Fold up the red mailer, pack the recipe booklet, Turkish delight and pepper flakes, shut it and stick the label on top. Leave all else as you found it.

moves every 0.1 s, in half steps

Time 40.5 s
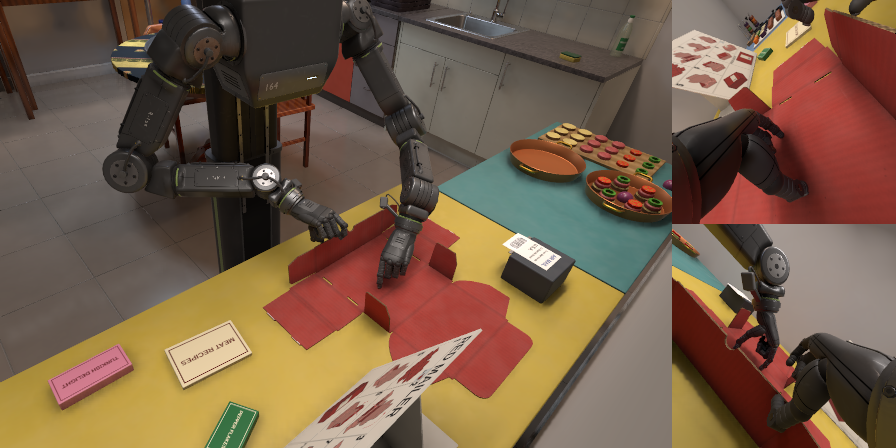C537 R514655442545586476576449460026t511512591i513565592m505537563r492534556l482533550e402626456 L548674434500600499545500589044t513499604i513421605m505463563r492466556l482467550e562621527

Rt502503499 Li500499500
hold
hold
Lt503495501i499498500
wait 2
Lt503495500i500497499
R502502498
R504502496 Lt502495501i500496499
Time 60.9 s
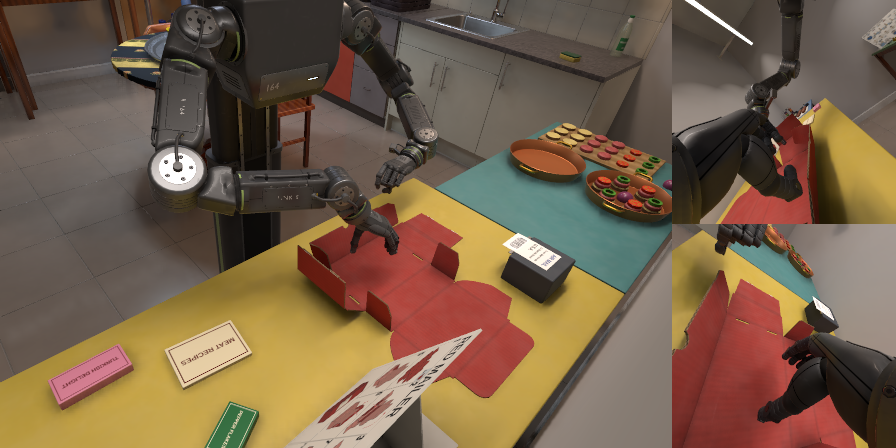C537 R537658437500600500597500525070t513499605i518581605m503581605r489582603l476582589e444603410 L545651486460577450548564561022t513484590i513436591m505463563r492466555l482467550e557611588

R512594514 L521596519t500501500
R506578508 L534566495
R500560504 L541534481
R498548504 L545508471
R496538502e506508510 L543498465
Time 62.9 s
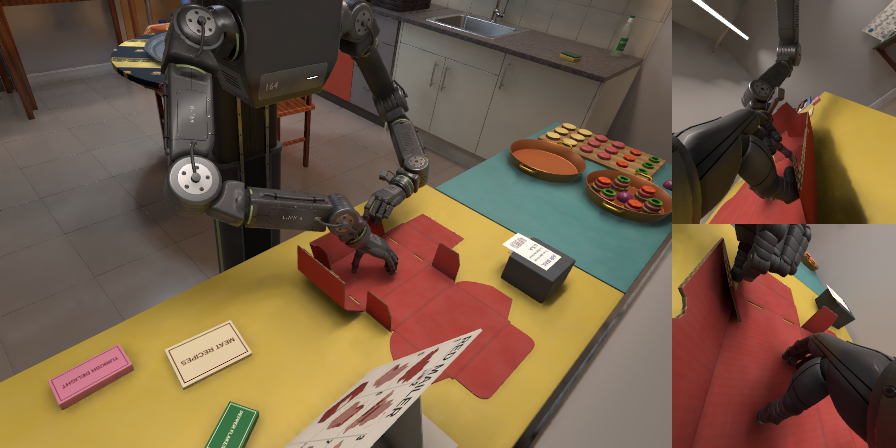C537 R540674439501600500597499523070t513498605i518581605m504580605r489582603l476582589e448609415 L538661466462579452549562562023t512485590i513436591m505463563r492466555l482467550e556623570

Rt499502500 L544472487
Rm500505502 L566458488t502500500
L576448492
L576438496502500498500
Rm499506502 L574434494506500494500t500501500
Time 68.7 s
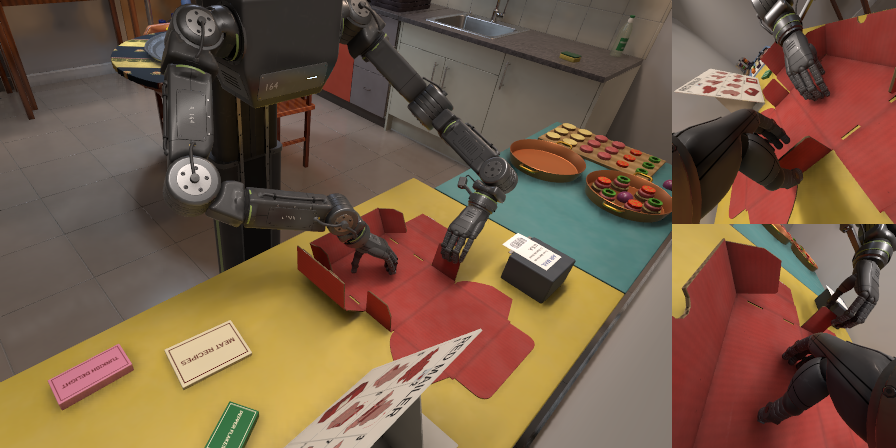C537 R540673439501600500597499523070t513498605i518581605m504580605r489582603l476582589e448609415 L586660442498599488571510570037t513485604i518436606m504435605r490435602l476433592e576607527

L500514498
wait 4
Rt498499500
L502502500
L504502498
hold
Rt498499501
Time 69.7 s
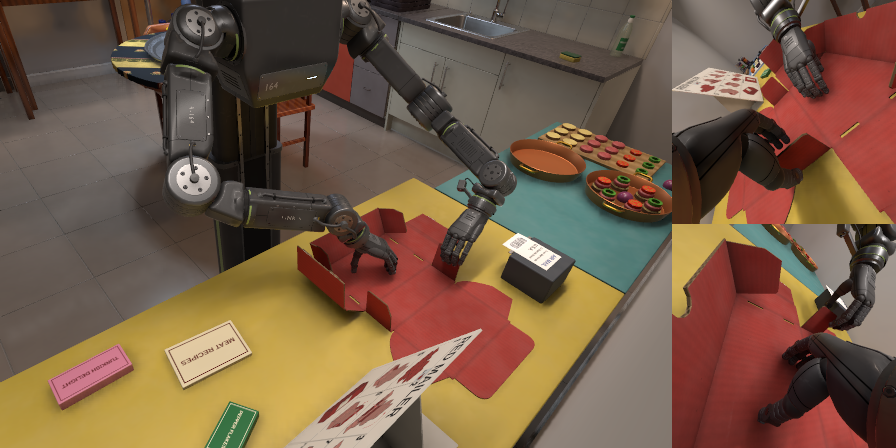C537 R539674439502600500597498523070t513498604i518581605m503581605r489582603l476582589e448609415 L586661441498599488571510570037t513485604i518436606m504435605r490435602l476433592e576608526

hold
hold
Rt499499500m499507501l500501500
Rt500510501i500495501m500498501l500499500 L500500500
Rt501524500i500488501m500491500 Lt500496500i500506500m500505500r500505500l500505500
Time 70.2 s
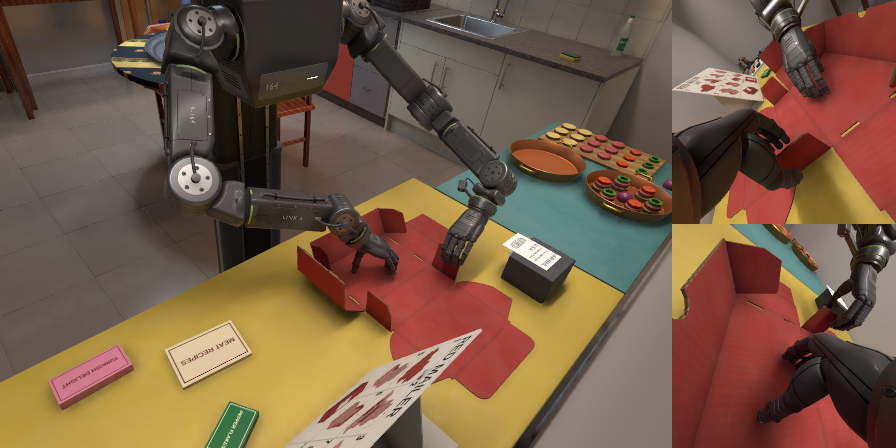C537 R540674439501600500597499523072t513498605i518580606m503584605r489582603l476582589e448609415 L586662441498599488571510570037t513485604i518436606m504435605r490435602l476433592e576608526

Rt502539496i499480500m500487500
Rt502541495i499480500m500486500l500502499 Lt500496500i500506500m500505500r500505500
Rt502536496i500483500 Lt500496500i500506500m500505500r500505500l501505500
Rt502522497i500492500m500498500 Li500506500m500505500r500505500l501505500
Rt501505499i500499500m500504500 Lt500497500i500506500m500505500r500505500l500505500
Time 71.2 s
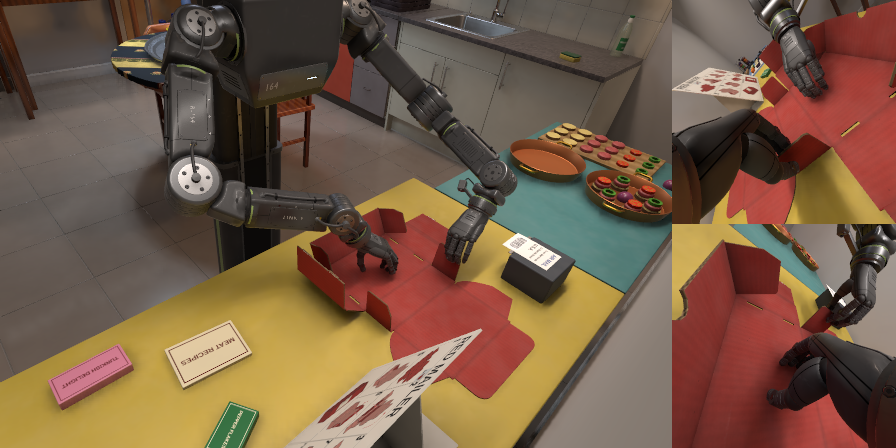C537 R540673439501600500597499524041t513519605i517568606m503578605r489582603l477580590e448609415 L586662441498599488571510570010t513475604i518455606m504451605r490450602l477448592e576608526

Rm500502500 Lt500496500m500505500r500505500l500506500
Rt500482500i500511499 Lt500496500m500505500r500506500l500506500
Rt500482500 Lt500495500m500504500
Rt500482500 Lt500499500m500501500r500504500l500504500
Lt501488495i499507497m500502498r500505500l501505500
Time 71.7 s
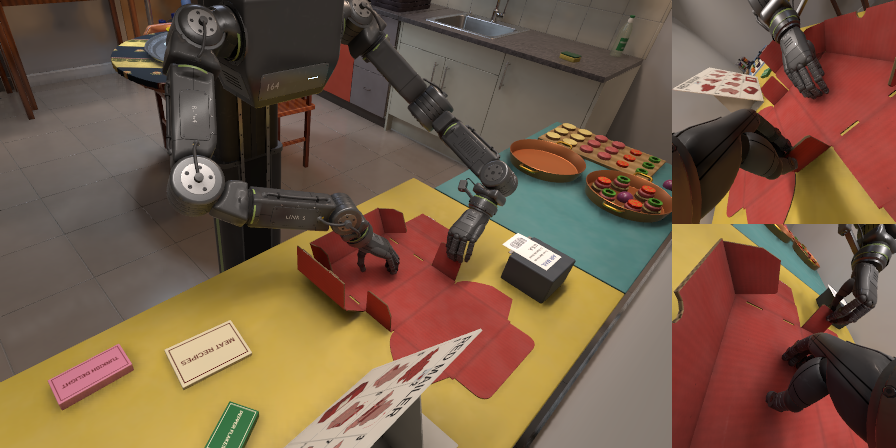C537 R541673439500600500597500524050t513517604i517579605m503579605r489582603l477580590e449609415 L587662441498599488571510570001t513471605i518457605m504457606r489458602l476456592e576608526

Lt503475488i498514493m500506496
Ri500501500 Lt505466480i498520489m501509494
Lt505468481r502507496
Rt500482500 Li497520489m500509495r502507496
Lt504469482i498521489m498509495
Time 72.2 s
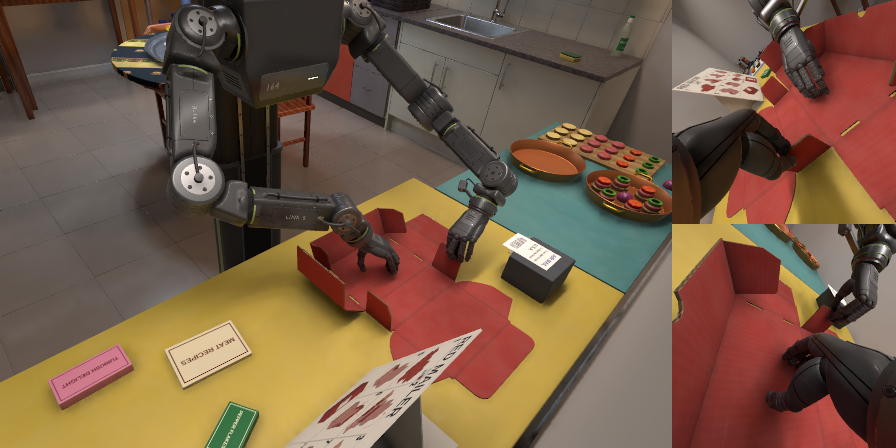C537 R540673439500600500597500524050t513517604i517580605m503579605r489582603l477581590e449609415 L587662441498599488571510570000t513468603i517458605m506457604r490460603l477460592e576608526

hold
hold
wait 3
L496498498
hold
hold
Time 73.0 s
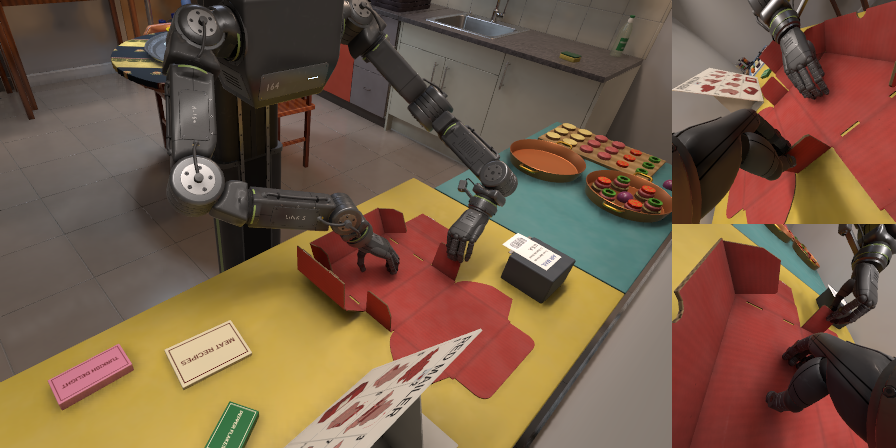C537 R540673439500600500597500524050t513517604i517580605m503579605r489582603l477581590e449609415 L586662441498599488571510570000t513468603i518459605m503458604r489460603l477460592e576608526

hold
hold
L488494508490498486500m501508496e509504542
L478488517477498473500
L469484525469496461500
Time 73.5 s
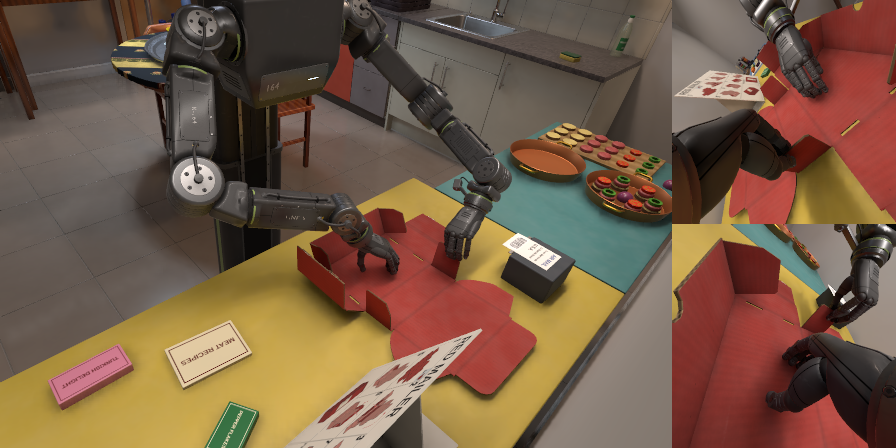C537 R540673439500600500597500524050t513516604i517580605m503579605r489582603l477581590e449609415 L585661442506598482571509570000t513468603i517459605m503458605r489460603l477460592e577608531

L463484527465496457500
L461486527463496457500
L461490527461498457500
L461494525461498457500
L461496525461498457500
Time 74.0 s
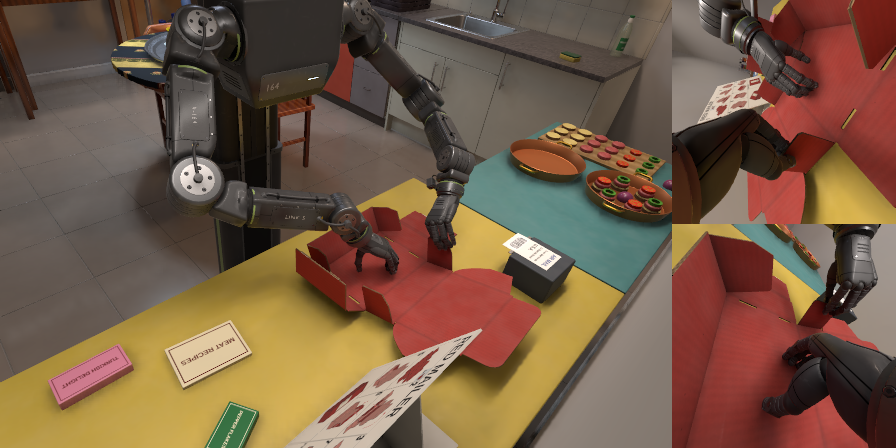C537 R540673440499600500597501524060t513507605i517580605m504578604r489582603l477581590e449609415 L580659447534585459571505570000t513468603i518458605m503458605r490465600l477460592e576611550

L459500525461498457500i498522487r500501499
L459504527465498461500m501509495r500499501
L457512529479500471500
L455520531496500484500
L455530533512502500500
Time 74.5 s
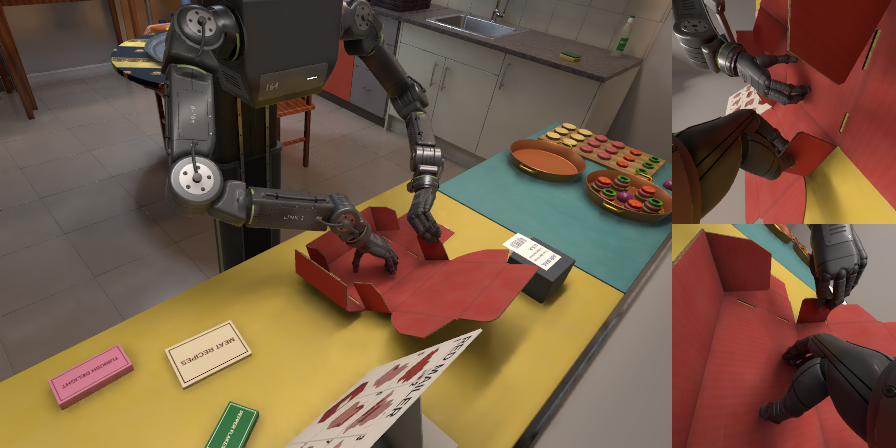C537 R540674440500600500597500524066t513501604i517581605m504578604r489582603l477581590e448609415 L573658451550567446572502570000t512467603i517458605m501458605r491466600l477460592e568616562

L455540531526504513500t505468481i498520489r500501500
L459552531535508521500
L465558525537510525500
L480552517529508521500
L492544510520504515500
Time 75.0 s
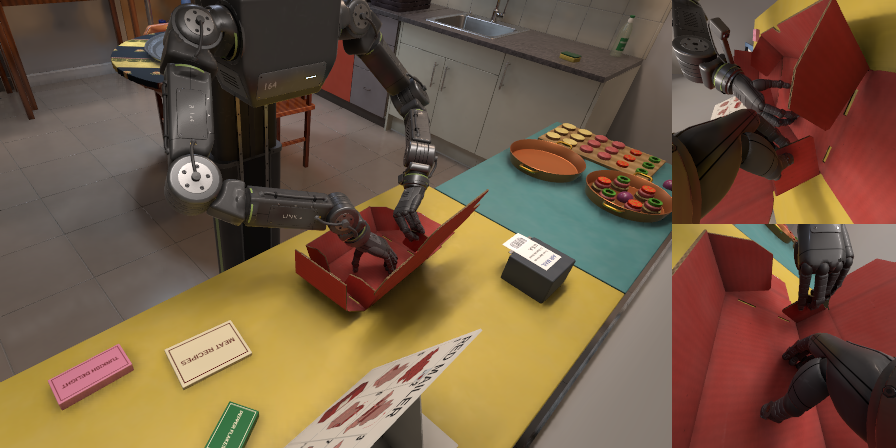C537 R539674440500600499597500524065t512502605i517581605m503580604r489582603l477581590e449609415 L565662457541579455575499566000t512464602i518454606m501457605r494478591l477460592e569615562

hold
Lt506473484r496486510
hold
hold
L500524500508496504500
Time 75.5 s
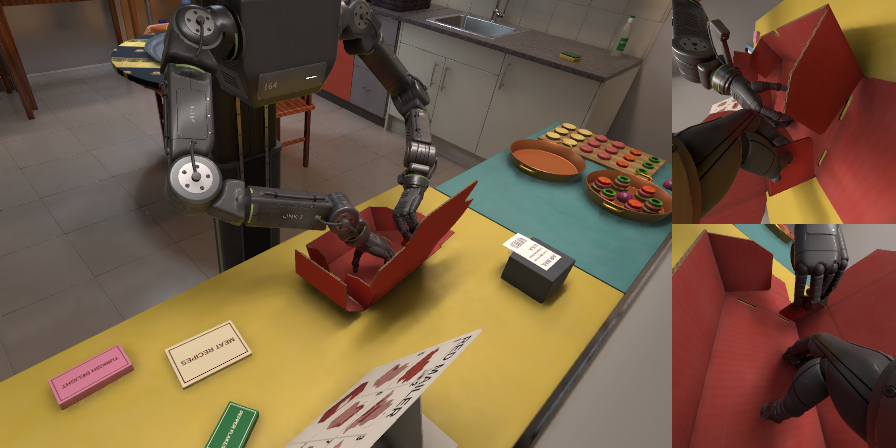C537 R539674440500600499597500524065t512502605i517581605m503580604r489582603l477581590e449609415 L565663457539581456575499566000t512463601i518453607m501456605r494479590l477460592e570615562

L492520504508492504500
L488524508508486504500
L486528510506484504500
L488526508
hold
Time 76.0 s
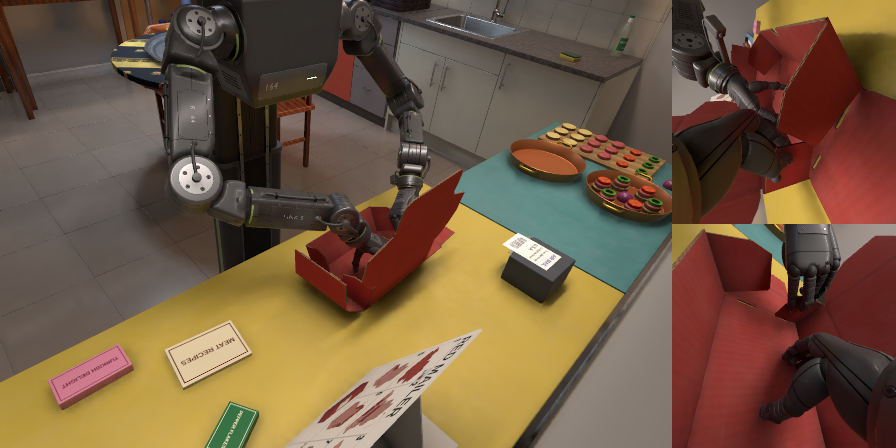C537 R540674440500600500597500524065t512501604i518580605m504579604r489582603l477581590e448609415 L563664459543581460569499572000t511463602i518453607m501455606r494480590l477460592e566618564

L496520502
hold
hold
R492472496522500499500
R484424500542498497500
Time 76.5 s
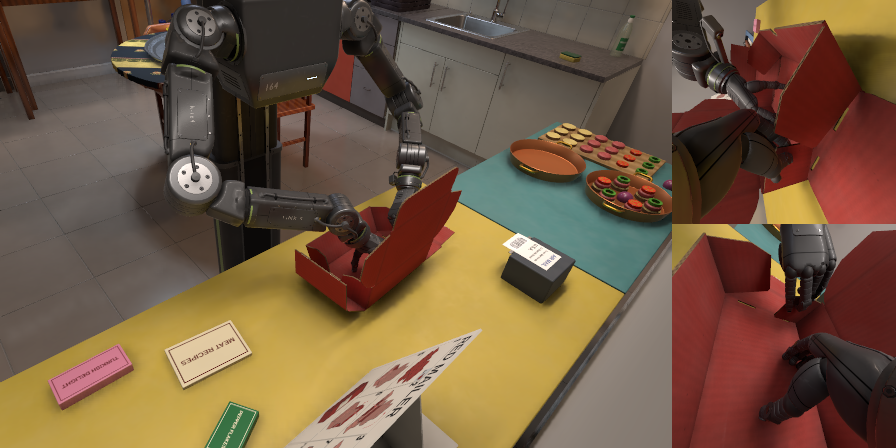C537 R539673440500600504597499524068t512500604i517580605m503580605r489582603l477581590e448609415 L562665459543581460569499573000t511463602i518453607m501455606r494480590l477460592e565618565

R472380511558492484500
R459360525561484470500t500498500m500501500
R445374542553480456500t500499500
R436398552538478447500
R428428558520482437500
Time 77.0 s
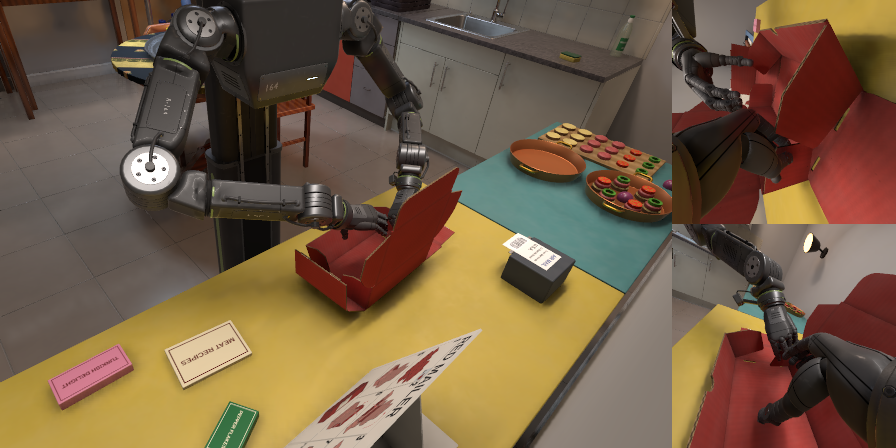C537 R531649447520591538590468530070t513498604i517580605m503581605r489582603l477581590e433603410 L562664459543581460569499573000t512463602i518453607m501455606r494480590l477460592e565618565

R424454562502490434500
R422488566486500434500
R426518566476510441500
R446548552479512457500
R471564529485508476500
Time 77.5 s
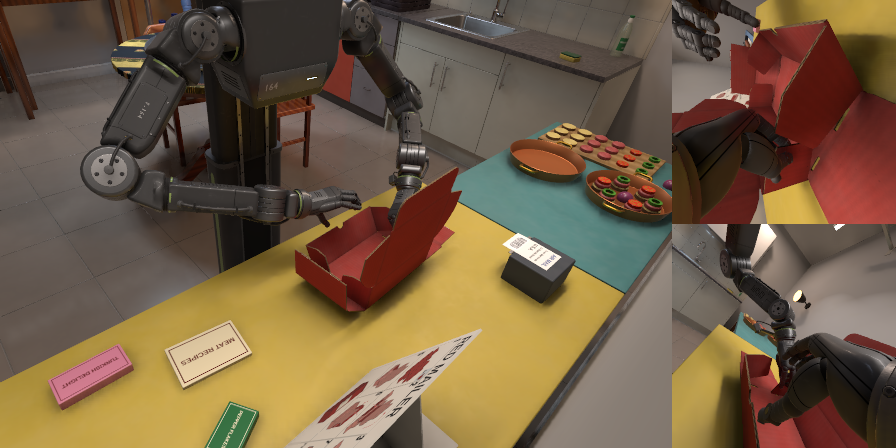C537 R518650459553579529572439534070t513498604i517580605m503581605r489582603l477581590e410609422 L562664459543581460569499573000t512463602i518453607m501455606r494480590l477460592e565618565

R496560504
R514544488
R527520475
R535500469
R539490465
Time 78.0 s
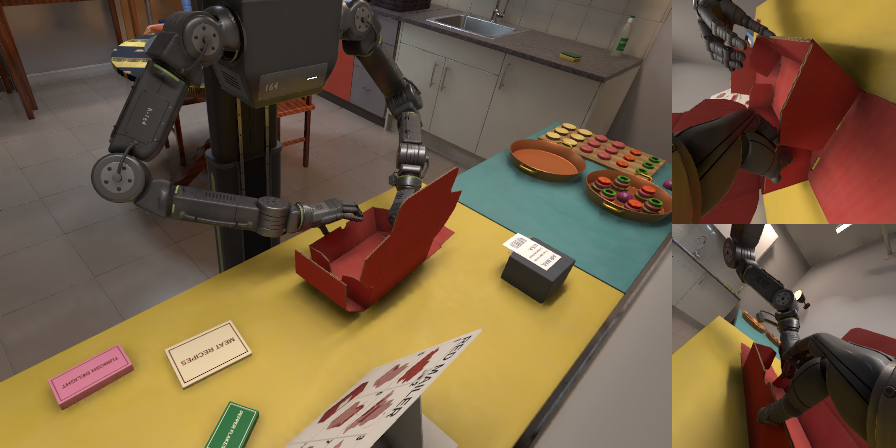C537 R522656456555579527571438534070t513498604i517580605m503581605r489582603l477581590e411616429 L562664459543581460569499573000t512463602i518453607m501455606r494480590l477460592e565618565

R537490467 L500516502506500502500
R527494475 L500518502498500494500
R516496486 L498518502487500482500
Rt498501500 L498518502481500475500
Rt497501500 L498516502477500469500
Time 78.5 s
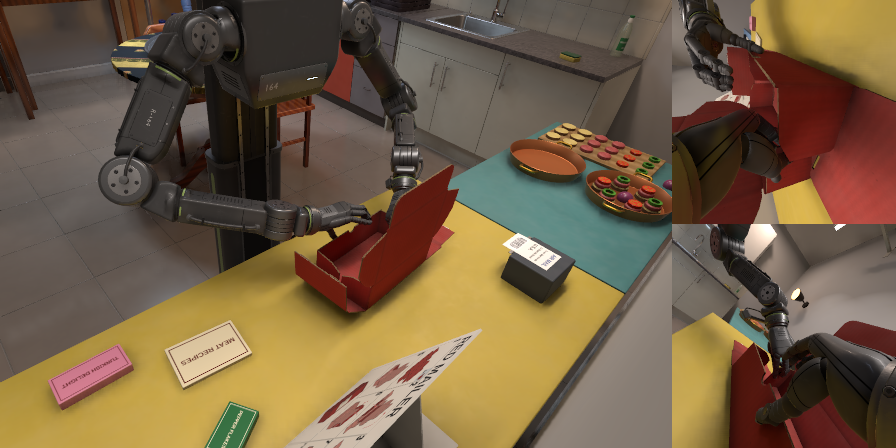C537 R526655452555579527571439534071t514497604i517580605m503581605r489582603l477581590e415616427 L562665459551573454568499573000t512462602i518452607m501455606r494479591l477460592e562620567

L500514502475500467500
Rt497502500 L498512502473502465500r497488508
L498510504471502465500
R498498502e498494496 L498512504473502465500t505475484r498491506
R488488512e490486490 L498512504479500473500r498493505
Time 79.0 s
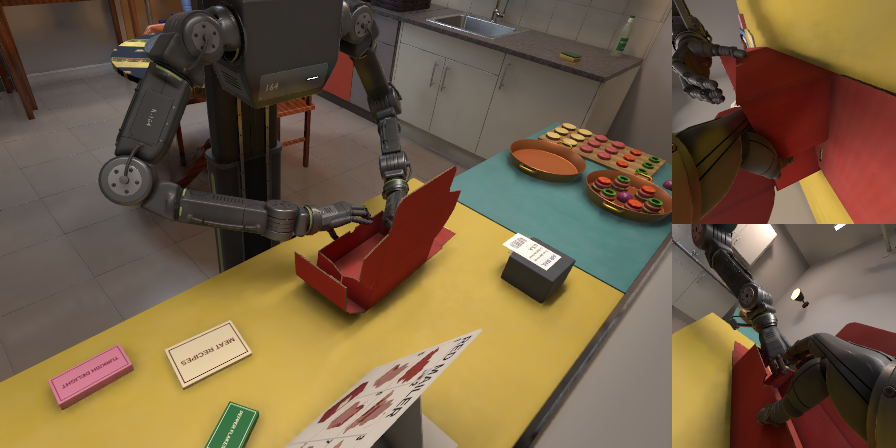C537 R526654452555579527571439534070t512498604i517580605m503581605r489582603l477581590e415616427 L563665459563551441569498572000t512462602i518453607m500454606r493475594l477460592e552624572

R477474521e479474483 Li497525488m504512493r499496503
R473454523t500500501e477460471 Lr498491506
R475442521t501500500e481452463
R484450512e489460468 L496512502
Rt501500500e495476480
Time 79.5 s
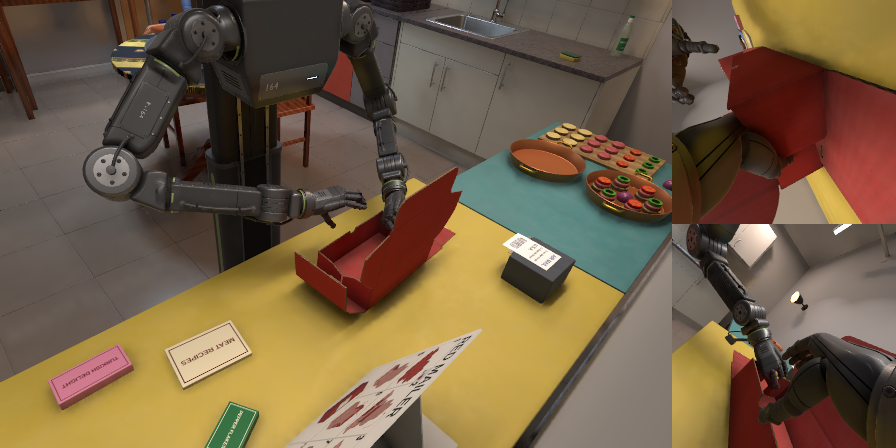C537 R522646455555579527571439534069t512499604i517580605m503581605r489582603l477581590e412609421 L563665459565546439569498572000t512463602i519453607m508454606r492473596l477460592e549625573

hold
hold
hold
hold
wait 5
R485460480t500504500i500494500m500494500r500496500l500495502
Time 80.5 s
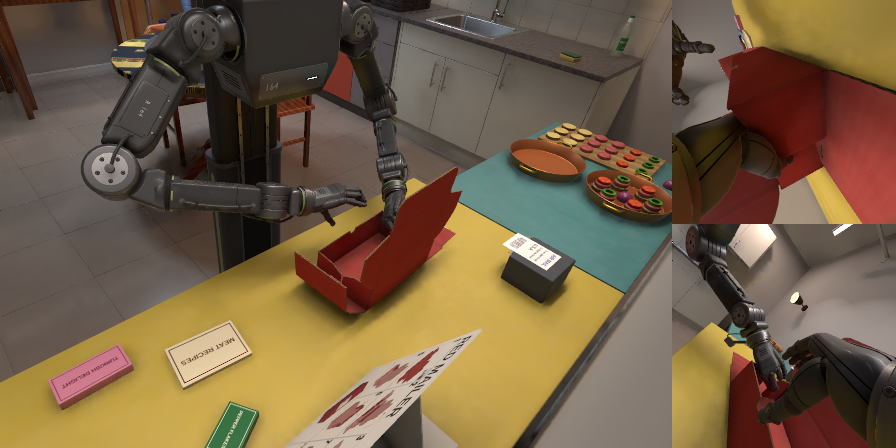C537 R522645456555579527571439534070t512498605i517580605m503581605r489582603l477581590e411608420 L563665459565546439569498572000t512463602i519453607m508454606r492472596l477460592e549625573

R473424457t500510500i500489500m500488500r500490500l500489502
R458400431498498502500t500510500i500488500m500488500r500489500l500488502
R451402413496496504500t500510500i500489500m500488500r500489500l500494500
R449414398496494508500t500509500i500495500m500495500r500496500l500496500
R446430386494492510500t500503500i500496500m500496500r500495500
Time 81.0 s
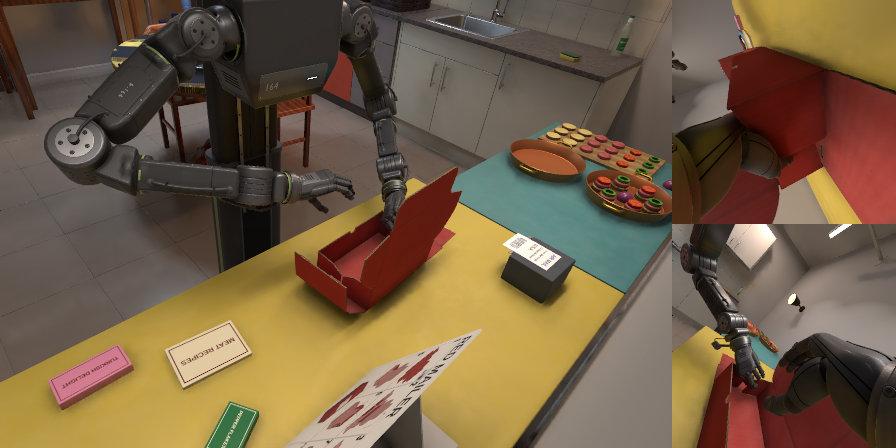C537 R513628441552581527572441537041t512512605i517566605m503566605r489569603l477568592e403595416 L563665459565545439569498572000t512463602i519453607m508454606r492472596l477460592e549625573

R446450376494492510500t500503500m500498500r500496500e466438489
R446468370492490510500i500498500m500499500
R448490366492490512500t501515497i500491498m500496499
R450508363492490512500t501504499i500498500m500499500
R452528365492490512500t500499500i500502500
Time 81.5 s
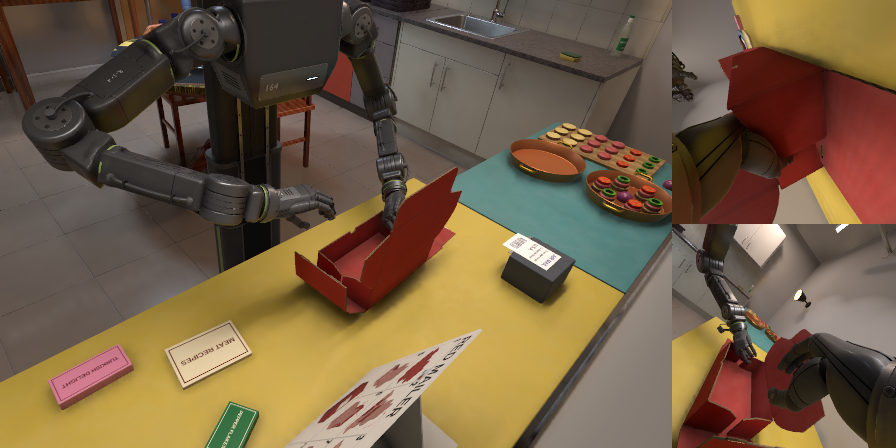C537 R503624415544586526574449544028t513520604i517560605m503563605r489565603l477567592e399587414 L563665459565546439569498572000t512463602i519453607m508454606r492473596l477460592e549626573

R454548371492492512500
R458570383494492512500m500501500
R465592397494494510500e550538490
R472614419496496508500e554548494
R480626443e556554500
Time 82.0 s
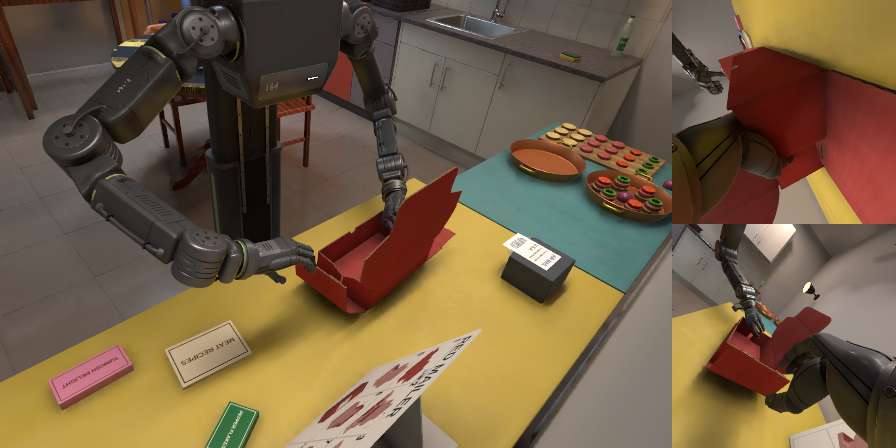C537 R495640393538589525574455549037t512515605i517564605m503564605r489565603l477567592e406593413 L563665459565546439569498572000t512463602i519453607m508454606r492473596l477460592e549625573

R495618474500496500500e556556506
R508600500502492496500
R521578519504488494500
R531558531506488492500
R541534543506488492500
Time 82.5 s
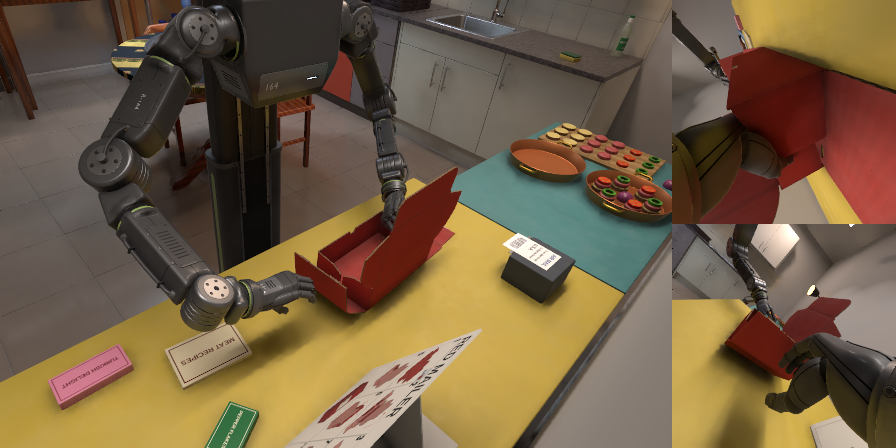C537 R498657394539587530570451552037t512515605i517564605m503564605r489565603l477567592e417603414 L563665459565545439569498572000t512463602i519453607m508454606r492472596l477460592e548625573

R548512551506488492500
R552490554504488494500
R552476556504488494500
R554470556504488494500
R556474558506488494500e522506497
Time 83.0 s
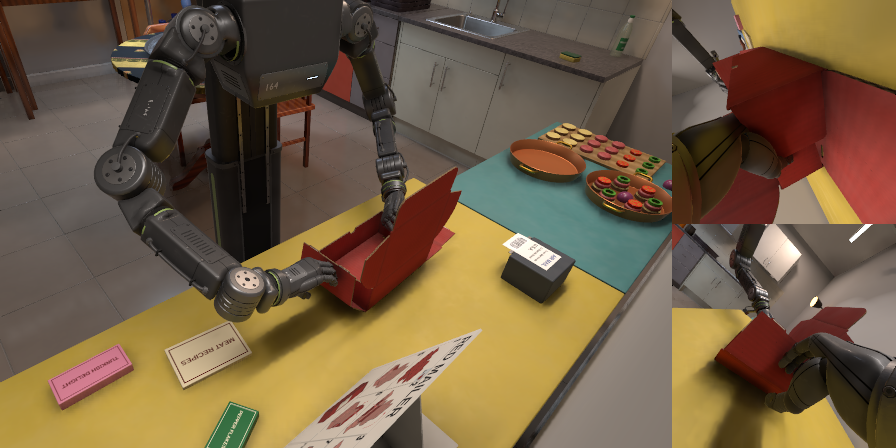C537 R508654405540584536563446556037t512515605i517564605m503564605r489565603l477567592e422607415 L563665459565545439569498572000t512463602i519453607m508454606r492472596l477460592e548626573

R558482558506488494500
R558492560506486496500
R558504560504486496500
R556516558502486498500
R550522551i501500501
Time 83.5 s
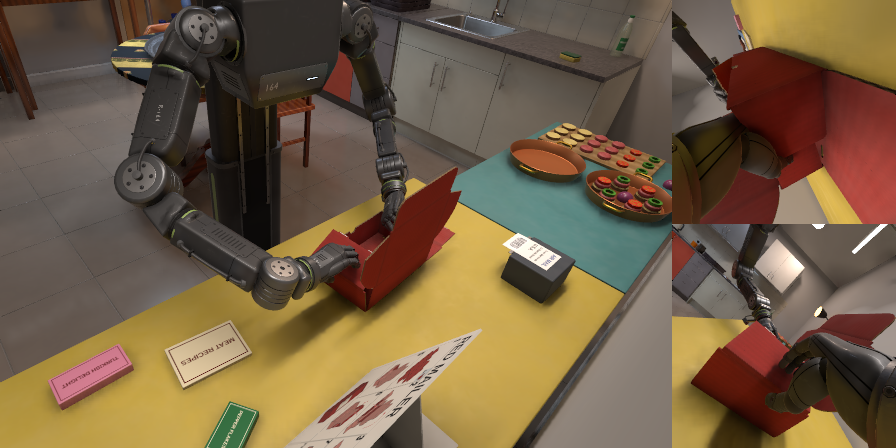C537 R518654415539582542557443559037t512515605i517564605m503564605r489565603l477567592e429610416 L563665459565545439569498572000t512463602i519453607m508454606r492472596l477460592e548626573

R539526541498496500500
R527524529482500503500m500500501
R517522520466502505500
R510518514452504507500i500500499
R506518510444506508500
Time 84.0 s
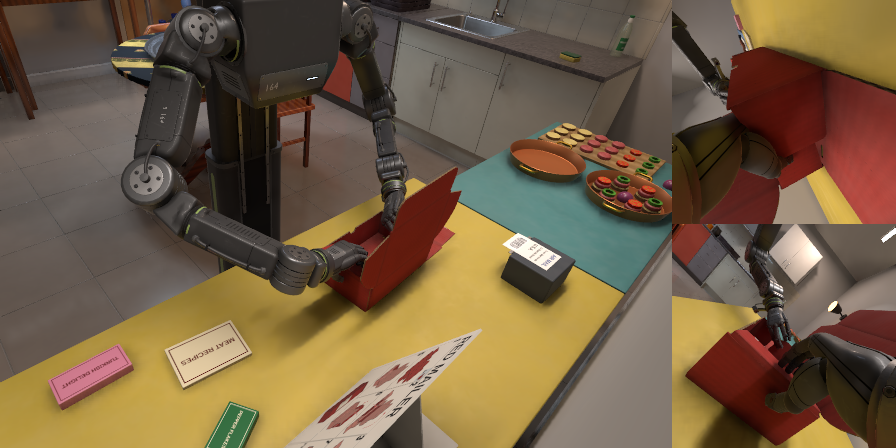C537 R524658420537588531557453567037t512514605i518564606m503564606r489565603l477567592e431611416 L563665459565545439569498572000t512463602i519453607m508454606r492472596l477460592e548626573

R506518510442508504500e471474483
R504518508442508500500i499500500
R502518506444510494500
R502518506444512490500i499498500
R500518504446512488500
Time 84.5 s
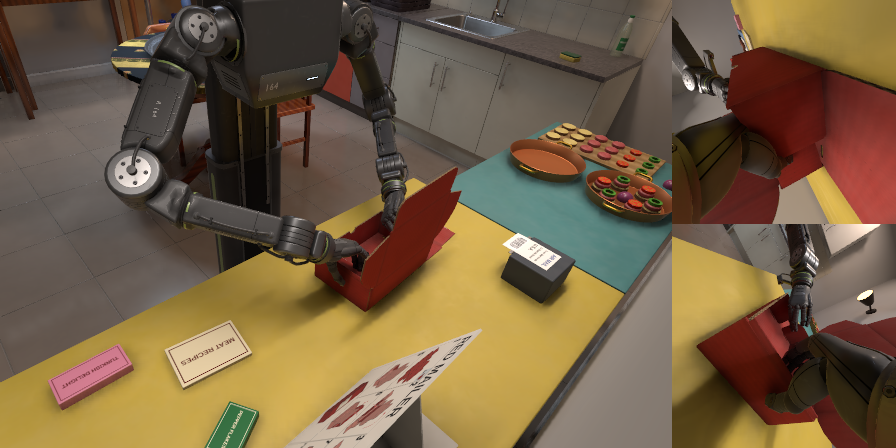C537 R525662421538592489562483576038t512514605i517566605m503564606r489565603l477567592e425606414 L563665459565545439569498572000t512463602i519453607m508454606r492472596l477460592e548626573

R498522500448512488500i500497500
R492532490456512487500
R487540480462510489500
R487534480474508493500i501497501
hold
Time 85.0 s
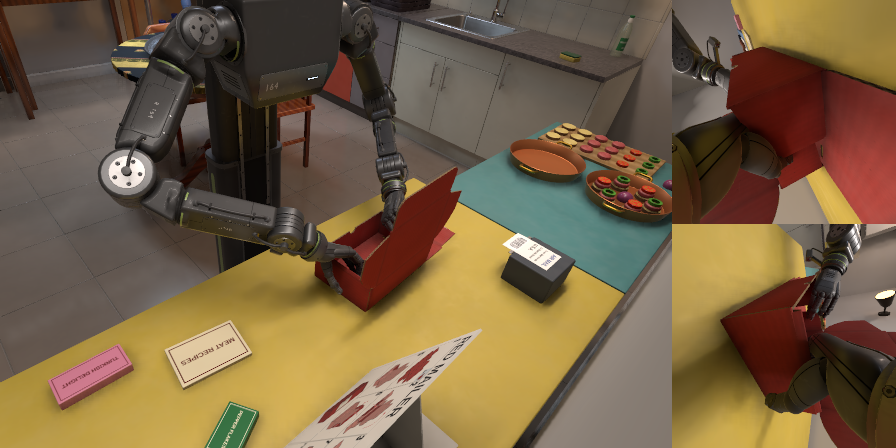C537 R524667418543582463567499574039t512514605i517567606m503565606r489565603l477567592e421608416 L563665459565545439569498572000t512463602i519453607m508454606r492472596l477460592e548626573

Ri501495500
R496508494i501493500
Ri501492499m500499499
Ri501492499m500498499
Ri501491499
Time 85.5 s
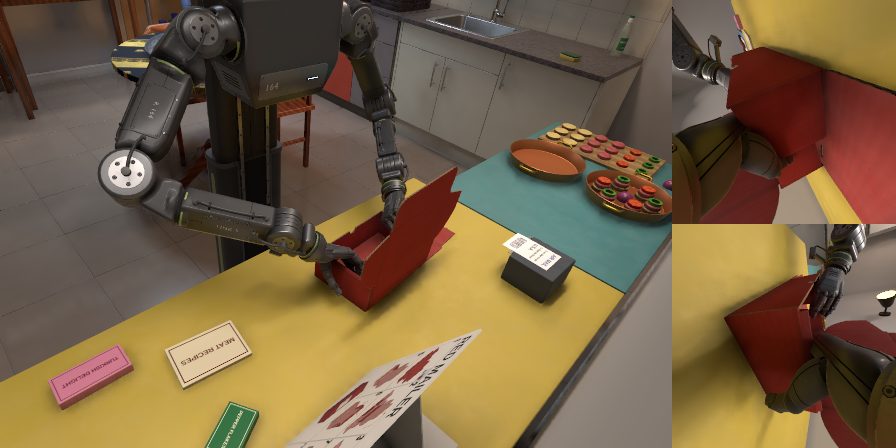C537 R524668418543582461567499574039t512514605i518567606m503565605r489565603l477567592e420608417 L563665459565545439569498572000t512463602i519453607m508454606r492472596l477460592e548626573

hold
Rt500503500i500496500m501500500r500496500l500499500
R496508496t500509500i500499500r500491500l500493500
R496510498t500504500r500496500l500496500
R496514500t501510498i500492499m500497500r500498499
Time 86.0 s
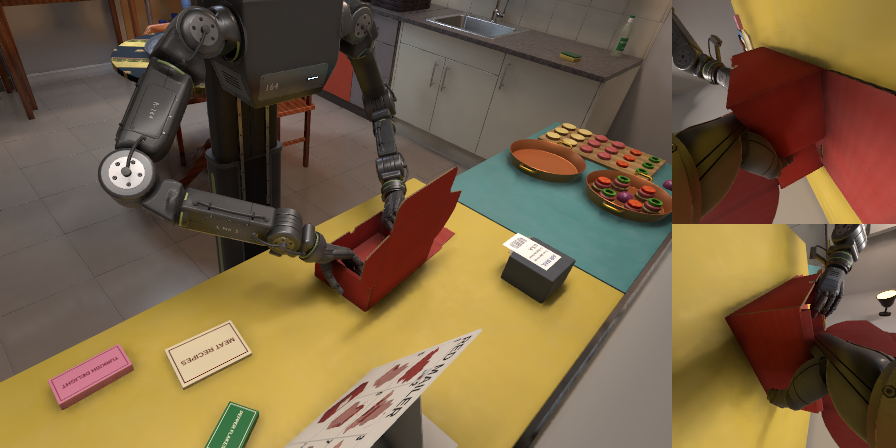C537 R523668418543582461567499574034t512520605i518568606m504566605r489561603l477562592e420608417 L563665459565545439569498572000t512463602i519453607m508454606r492472596l477460592e548626573

R496514500t502521492i500484497m500492498
R496516500t504534484i500476494m500488497r501496499
R498518500t504530484i500477494m500489497r501494499
R498518502t504527485i500476493m500487497l500498500
R500520504t505527485r500495499l500495500
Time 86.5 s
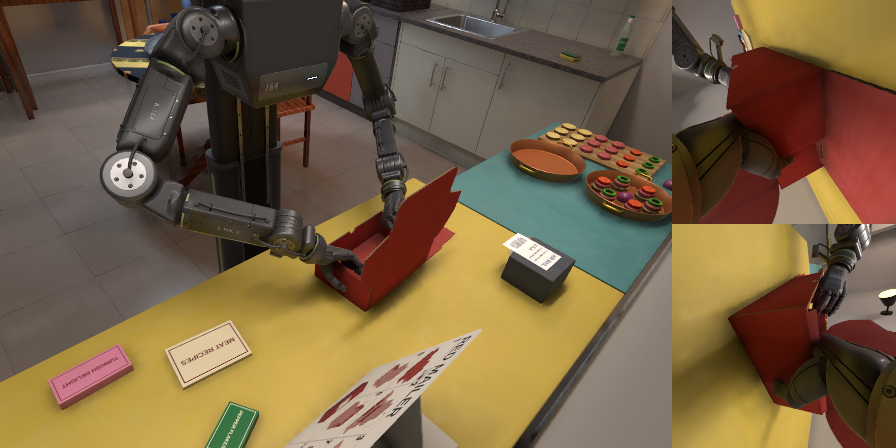C537 R524669418542582461568500573013t512532601i518559604m503558604r490557602l477561592e421609417 L563665459565545439569498572000t512463602i519453607m508454606r492472596l477460592e548626573

R502522506t505528484i499479493m500489497l500494500
R502524508i499480493r500496499
R504526510r500496499
R506528510
R508530512
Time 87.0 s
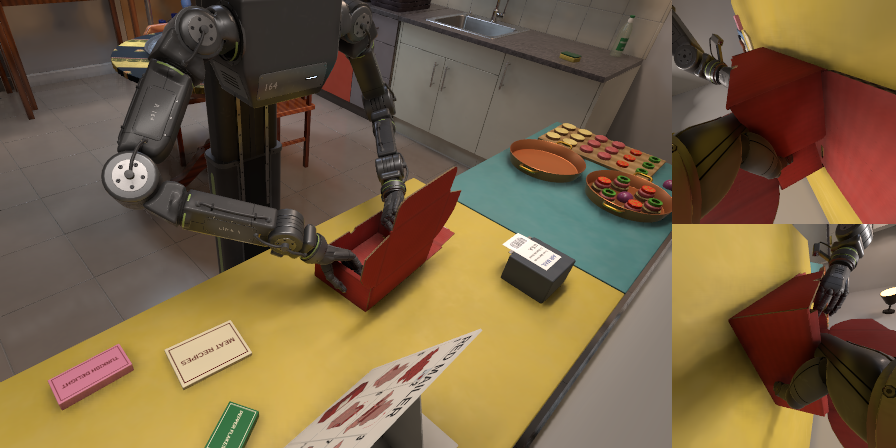C537 R524670418541582461568501573010t511531602i517554604m503554603r489553601l477556592e422610418 L563665459565545439569497572000t512463602i519453607m508454606r492472596l477460592e548626573

Rr500497500
R508530512i500485494
R508530512r500497500
Rt507530483i500487495r500499500
Rt507530484i501489496m501497499r500502501
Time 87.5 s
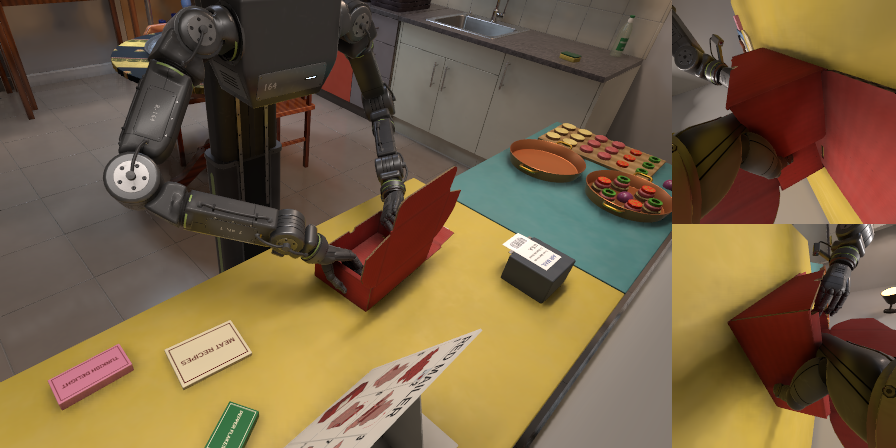C537 R524671419541583461568501573009t509529602i516550603m503550602r489550601l477556592e422610418 L563665459565545439569497572000t512463602i519453607m508454606r492472596l477460592e548626573

Rt507529485i501490496m501498500r500504501
Rt507528486i501491497m500499500r500503501
Rt507526487i500493497r500501500
Rt507524489i500494498m500501500r500498499
Rt506523490i499495498
hold
R506526506t507528487i500493497m500499500r500499500
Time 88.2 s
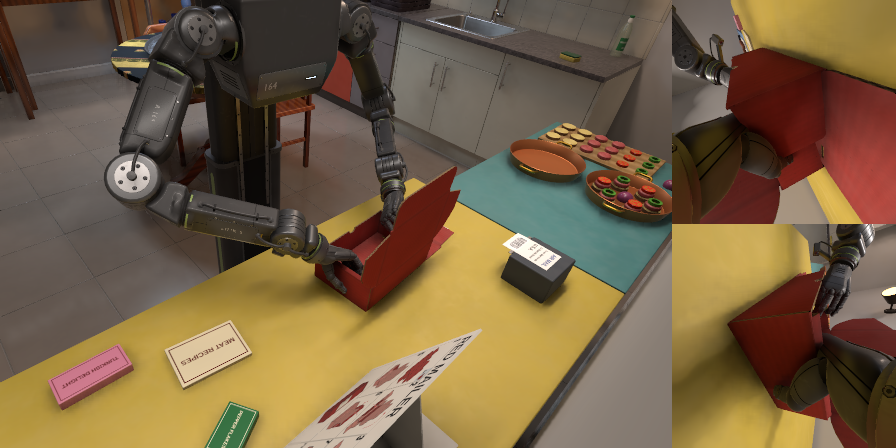C537 R524671419541583461568501573010t509527602i517549603m504551602r489552601l477556592e423611418 L563665459566545439569497572000t512463602i519453607m508454606r492472596l477460592e548626573

R502518502t508533483i500490496m500497499r500498500
R500510498t509534482r500499500
R500508498i500490496r500501500
Ri500489495r500504501
Rr500503501
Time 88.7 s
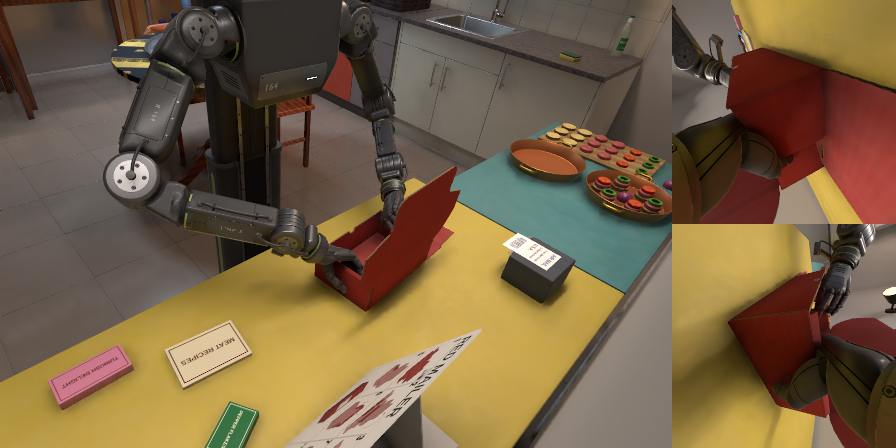C537 R524670419540583461569501573007t510530602i518550603m504550602r489552601l477556592e422610418 L563665459566545439569497572000t512463602i519453607m508454606r492472596l477460592e548626573

Rr500499500
R502508502t507531482r500497499
hold
Rr500501500
hold
Rr500501500
Rr500499500
Rr500498499
hold
Rr501500500
hold
Rr500499500
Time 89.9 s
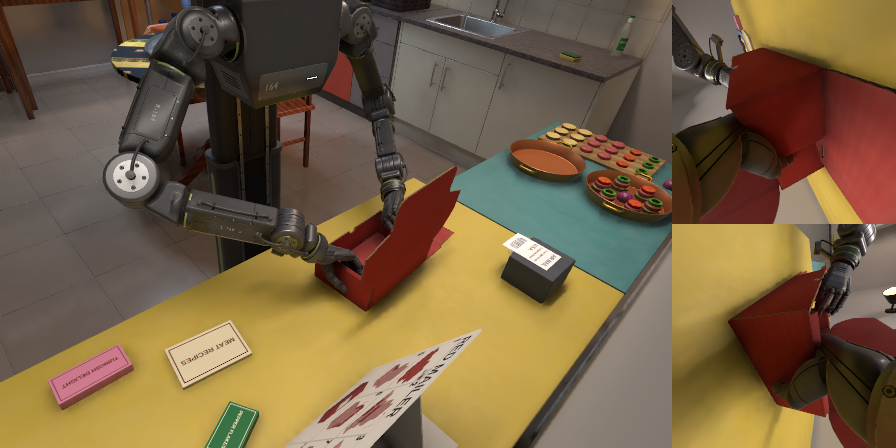C537 R524670419540582460569502573007t510530602i518550603m504551603r490551601l477556592e422610418 L563665459565545439569497572000t512463602i519453607m508454606r492472596l477460592e548626573

hold
Rt506527485i499489495r500499500
R502514504t505522490i499493497m500499500r500502501
R502518504t504518492i499495498m500501500
R504520506t504516494i499497499 Lt504474484i497525488r498494504
R504522506t504515494i500498499m500502500r500501500
R504524506
Rt505520491i500495498m500500501
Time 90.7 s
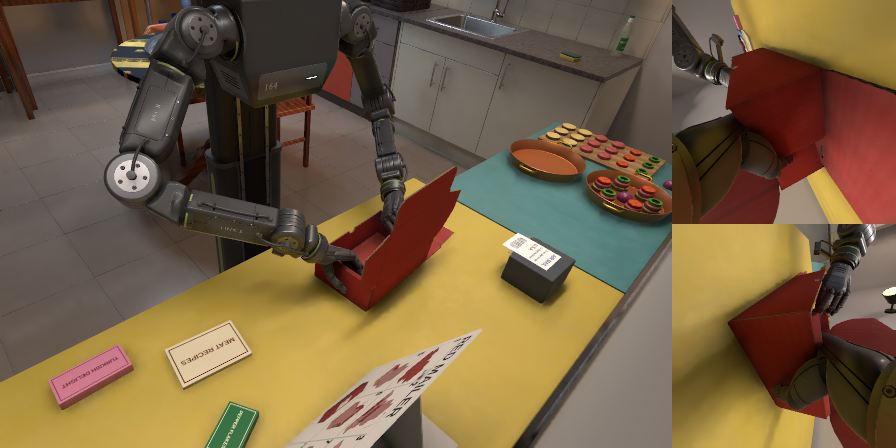C537 R524671419540582461569501573011t509528602i518550603m504553603r490553602l477556592e422611418 L563665459566545439569497572000t511463602i518453607m508454606r493472596l477460592e548626573

R504524506t507528486i499491497m500497499r500498499
Rt508532483i499489496m500495499
R506524506t508532482m500496498r500497499
R506522508t508534481i500488495m500495498r500497499l500496500
R508522508t508532484i500490496m500497499r500498500
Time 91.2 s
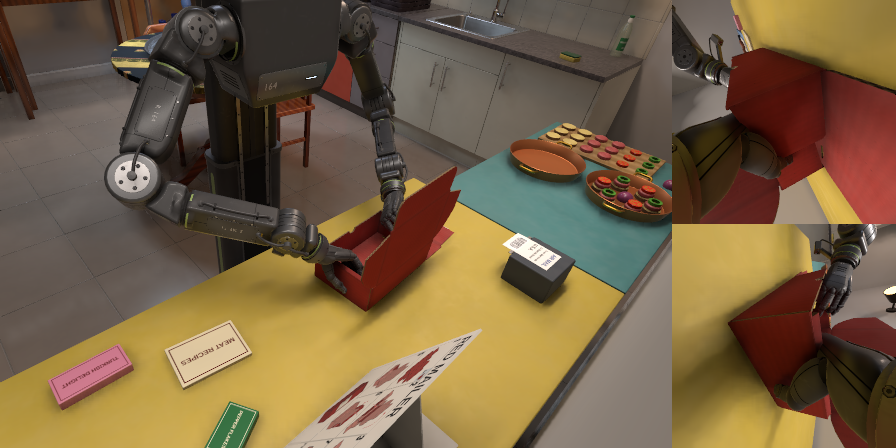C537 R524671419540583460569502572006t509529602i517546602m504548601r490550600l477554592e422611418 L563665459566545439569497572000t511463602i518453607m508454606r493472596l477460592e548626573

R508522510t507529486i500492497m500498500
Rt507526489i500495498m500500501
Rt506521492i501498499m500502501
Rt506517495i501500500m500503501
Rt505513497i500502501m500504502r500501501
Rt505511497i500503501
